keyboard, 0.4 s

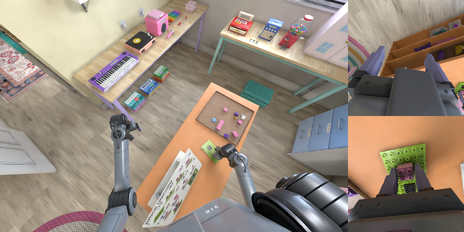R 322 919 89, 0 100 0, -77 0 -63, 39. L -286 772 221, 0 100 0, 92 0 39, 94. Base. Camera 1731, 0 92 40, 100 0 0

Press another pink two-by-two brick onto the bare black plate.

R> r11 z6
